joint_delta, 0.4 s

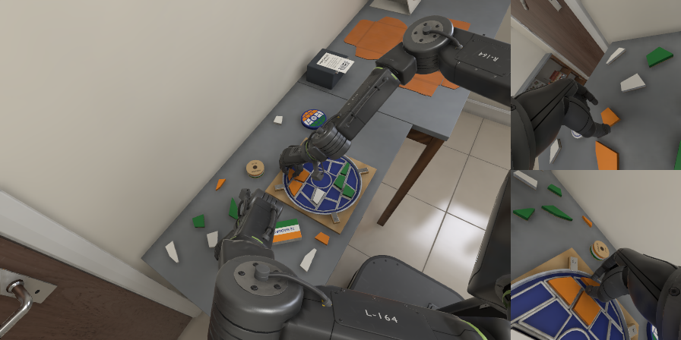R joints 87 26 -116 100 39 -54 87, 539 -44 37, 0 0 -100, 98 21 0, 4, tips 13 27 104, 13 51 106, 5 37 61, -8 34 54, -18 33 49. L joints 103 28 -139 97 69 -73 143, 532 244 42, 0 0 -100, -41 -91 0, 27, tips 12 -12 105, 13 -66 106, 5 -37 63, -8 -34 55, -18 -32 50. Torso joints 676. Base. Camera 301 350 757, 39 -40 -83, -81 -58 -9

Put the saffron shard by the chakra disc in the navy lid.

R494494501489499500503498t501501500i500499500m500500501r500500500l500500500 L460488499471483513515501t500500500i500500500m500500500l500500500 B500500500
